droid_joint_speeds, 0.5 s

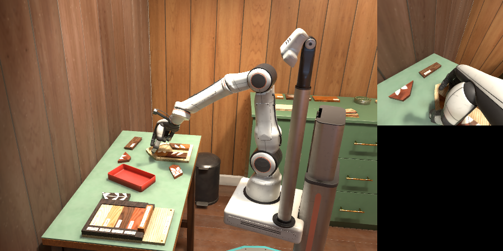R joints 4 2 124 -47 24 92, 642 -53 63, 33 29 -90, 54 -84 -7, 42, tips 21 23 177, 22 110 178, 9 62 105, -14 57 94, -30 55 85. Torso joints 412. Base. Camera -147 1350 874, 36 -84 -40, -92 -39 1

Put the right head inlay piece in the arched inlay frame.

[0.07, 0.15, -0.22, 0.84, -0.09, -1.26, 0.69, 0.000, 0.000, 0.000, 0.000, 0.000, 0.000, 0.000, 0.000, 0.000, 0.000, 0.000, 0.000, 0.000, 0.000, 0.000, 0.000, 0.000, 0.000, 0.000]
